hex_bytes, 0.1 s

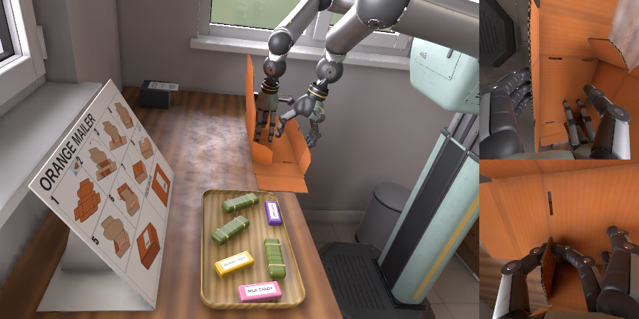R 145 510 1097, -2 99 14, 7 14 -99, 0, tips 0 -21 143, 23 80 144, 0 -7 140, -23 80 144. L 229 458 921, -26 97 -2, -96 -26 -9, 82, tips 0 50 145, 23 -49 146, 0 -50 146, -23 -50 146. Base. Camera 1336, 6 52 85, 99 -12 0

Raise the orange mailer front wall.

800800800800800800FFF8008008008008008008008008008008008007FD8918468448107E9619800800800800800800800800800800800800800800800
